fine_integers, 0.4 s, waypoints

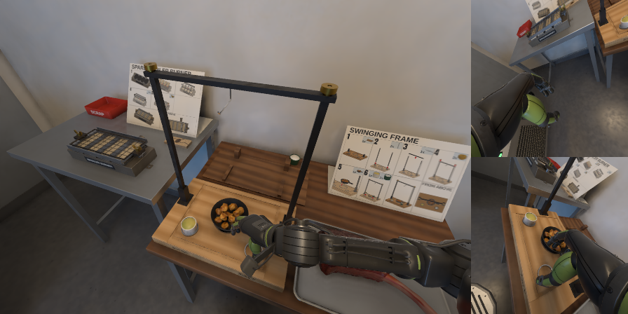R 369 -24 885, 2 17 -98, 86 50 10, 76, tips 15 1 125, 24 92 125, 7 92 125, -10 40 66, -21 39 60. L 179 579 1024, -1 -2 -100, -100 -9 2, 42, tips 15 -18 124, 24 -75 125, 7 -76 125, -10 -40 66, -22 -39 60. Base. Head 0 41. Camera 105 2 1436, 76 0 -65, 0 -100 0
36879,-2399,88484,-15226,-26571,-2469,7601,1499,126,12451,2377,9210,12548,654,9244,12544,-966,4016,6593,-2142,3938,5955,17920,57915,102434,23047,-21038,-4,4211,1516,-1827,12436,2395,-7518,12538,656,-7558,12517,-1008,-4048,6603,-2157,-3885,5973,0,0,0,-11,7079

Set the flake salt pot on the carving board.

34867,-17169,86892,-17783,-23842,-3019,7616,1517,166,12444,2367,9182,12523,646,9182,12546,-968,4015,6543,-2126,3947,5957,17847,57903,102449,23056,-21044,-7,4249,1504,-1838,12436,2418,-7490,12527,641,-7641,12512,-1017,-4011,6557,-2097,-3895,5907,6,-16,0,-17,7079
